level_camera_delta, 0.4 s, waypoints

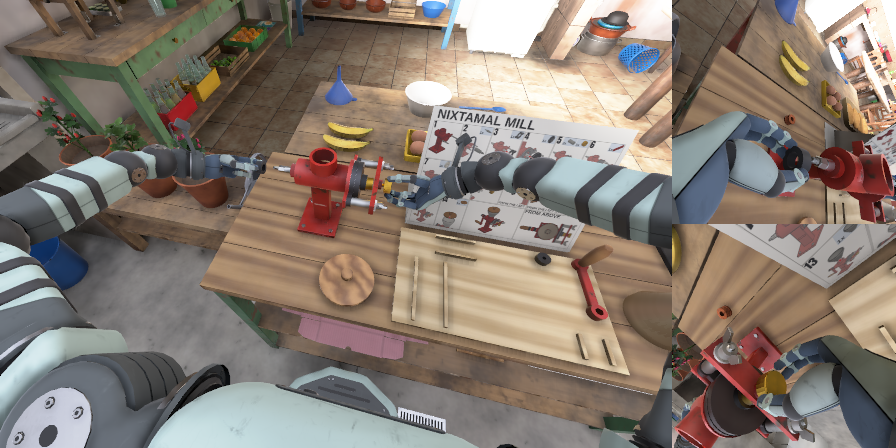R 124 438 410, -97 2 25, 2 100 0, 31, tips 13 19 106, 19 64 107, 5 61 105, -8 32 53. L -187 437 473, 97 0 -22, -17 -64 -75, 21, tips 13 -21 105, 21 -55 105, 5 -55 106, -9 -36 46. Base. Camera 606, 0 82 58, 100 0 0

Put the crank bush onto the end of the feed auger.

R499502501500500500549t499470498i498525498m498529500r498552550 L500501501500500500485t502483495i498509497m500507498r500500500 B500500500
